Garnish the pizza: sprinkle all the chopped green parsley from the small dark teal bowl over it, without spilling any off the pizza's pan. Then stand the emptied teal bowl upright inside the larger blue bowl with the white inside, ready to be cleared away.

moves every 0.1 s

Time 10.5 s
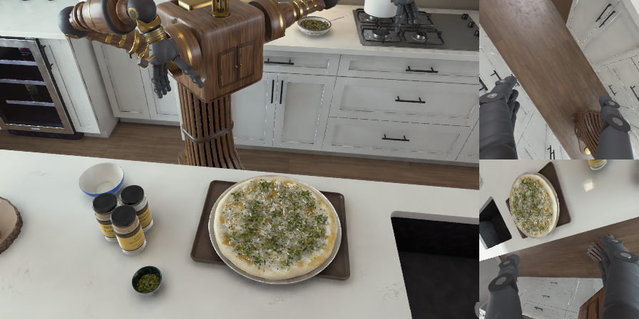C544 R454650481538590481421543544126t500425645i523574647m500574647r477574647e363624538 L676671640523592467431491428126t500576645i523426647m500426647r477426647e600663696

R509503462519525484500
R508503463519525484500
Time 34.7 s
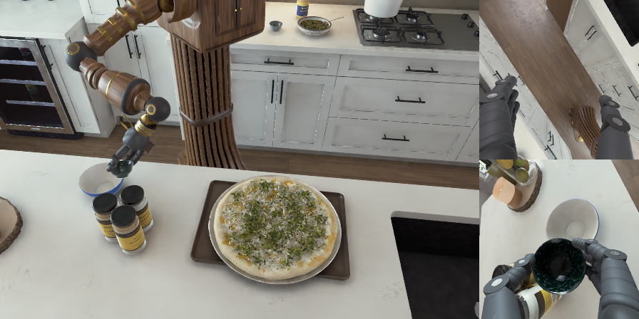C544 R398708460437575479522543588071t500453645i523529646m500542647r477538647e367645522 L676613640523592467431491428126t500576645i523426647m500426647r477426647e601605696

R466500503524501503500
R472499502522501502500
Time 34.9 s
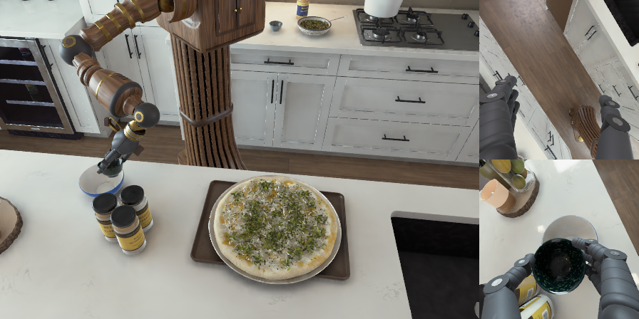C544 R390708461435576494522526594071t500453645i523529646m500542647r477538647e366639519 L676613640523592467431491428126t500576645i523426647m500426647r477426647e601605696

R478499502518501500500
R483499502515501499500
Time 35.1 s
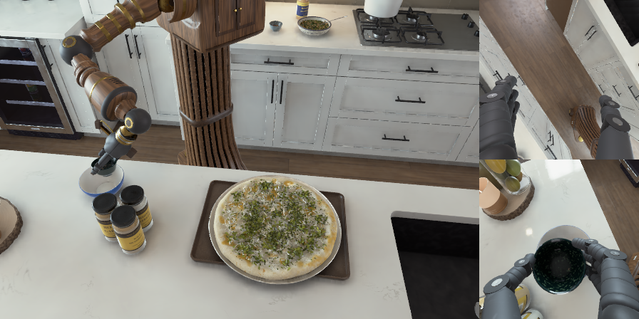C544 R385708461435576506522512597071t500453645i523529646m500542647r477538647e367639518 L676613640523592467431491428126t500576645i523426647m500426647r477426647e601605696

R487499502511500500500
R492499501507500500500
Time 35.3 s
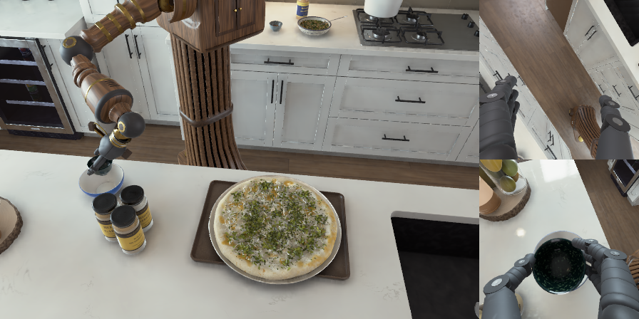C544 R382708462435575513522503597071t500453645i523529646m500542647r477538647e367640518 L676613640523592467431491428126t500576645i523426647m500426647r477426647e601605696

R496499501
R499500501501500500500
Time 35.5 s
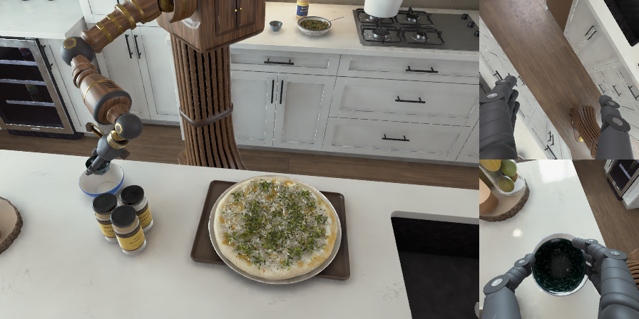C544 R381708462435575515523500597071t500453645i523529646m500542647r477538647e368640518 L676613640523592467431491428126t500576645i523426647m500426647r477426647e601605696

hold
R500499500
